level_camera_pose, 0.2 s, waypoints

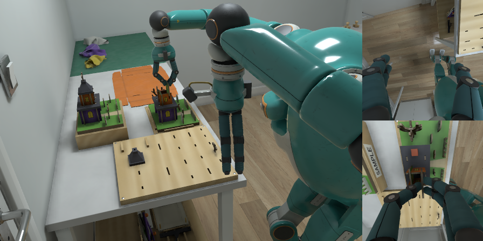R -91 470 1191, 2 100 -1, 97 -2 25, 0, tips 0 -9 145, 12 8 147, -12 8 147. L 68 359 548, 0 100 0, 1 0 100, 126, tips 0 75 145, 12 -74 147, -12 -74 147. Base. Camera 631, -4 48 88, 100 7 0
R477618548502600499597498525000t500500500i500500500m500500500 L517590387500600500501500600126t500500500i500500500m500500500 B500500500

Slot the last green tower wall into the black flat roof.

R477620548t500509496i500493497m500493497
